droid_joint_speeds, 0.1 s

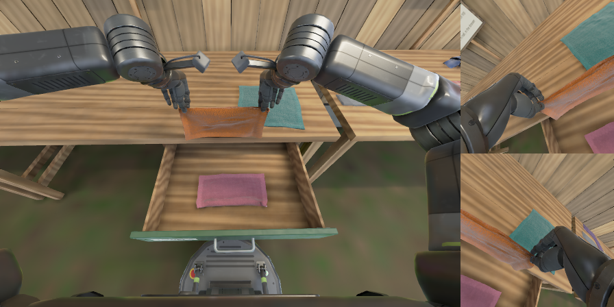R joints 100 36 -75 110 60 -92 69, 533 -102 955, 2 1 -100, 100 2 2, 0, tips 16 36 125, 22 52 126, 4 51 126, -12 47 122, -27 49 110. L joints 119 42 -99 113 69 -77 75, 530 139 956, 1 0 -100, -100 -2 -1, 2, tips 15 -36 125, 23 -53 125, 4 -53 126, -12 -47 122, -28 -49 110. Torso joints 191. Base. Head 0 47. Camera 147 0 1262, 56 0 -83, 0 -100 0

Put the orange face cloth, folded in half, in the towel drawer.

[-0.16, 0.25, -0.04, 0.36, -0.15, 0.06, 0.14, 1.00, 0.000, 0.000, 0.000, 0.000, 0.000, 0.000, 0.000, 0.000, 0.000, 0.000, 0.000, 0.000, 0.000, 0.000, 0.000, -0.09, -0.09, -0.09, 0.24, -0.19, -0.03, 0.36, 1.00, 0.000, 0.000, 0.000, 0.000, 0.000, 0.000, 0.000, 0.000, 0.000, 0.000, 0.000, 0.000, 0.000, 0.000, 0.000, 0.000, 0.000, 0.000, 0.00, 0.00, 0.00]
